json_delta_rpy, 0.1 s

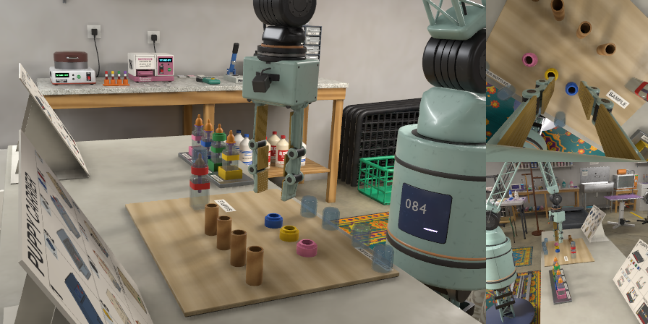R 519 -113 111, -1 -2 -100, 15 -99 1, 54. Base. Camera 1223 564 418, -65 -71 -26, -74 67 3

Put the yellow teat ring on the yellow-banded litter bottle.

{"arm": {"position": {"x": 6.4, "y": 13.8, "z": -2.6}, "rotation": {"roll": 0.0, "pitch": -0.4, "yaw": 3.7}}}
